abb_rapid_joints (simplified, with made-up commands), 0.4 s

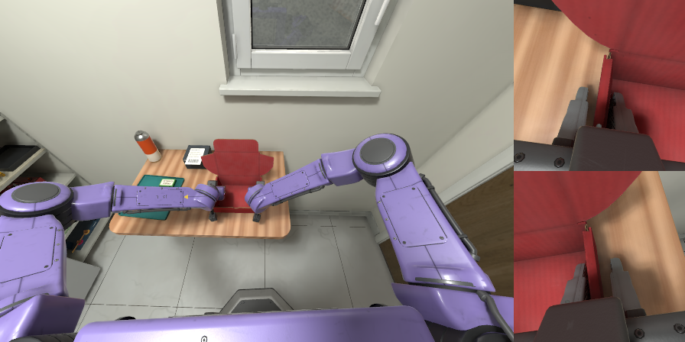R joints 101 9 47 99 -113 -71 136, 551 -41 35, 66 -9 -75, -6 -100 6, 28. L joints 89 41 59 109 -132 -67 111, 563 155 34, 66 1 -75, -6 -100 -7, 28. Torso joints 722. Base. Camera 127 -3 674, 64 -3 -77, -4 -100 0
T_ROB_R: MoveAbsJ [101.1,8.6,46.8,99.2,-113.4,-71.3,136.3], v10, fine, tool0;
T_ROB_R: g_MoveTo 27.6;
T_ROB_L: MoveAbsJ [89.4,40.9,58.9,109.0,-132.0,-67.0,111.2], v10, fine, tool0;
T_ROB_L: g_MoveTo 28.0;
Set_torso [721.8];
Set_base [0.0,0.0,0.0];

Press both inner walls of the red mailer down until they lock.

T_ROB_R: MoveAbsJ [99.6,7.8,46.2,97.8,-114.3,-70.9,136.7], v20, fine, tool0;
T_ROB_R: g_MoveTo 21.9;
T_ROB_L: MoveAbsJ [88.1,40.3,58.5,107.7,-133.7,-66.1,111.7], v20, fine, tool0;
T_ROB_L: g_MoveTo 22.3;
Set_base [-0.1,0.0,0.0];
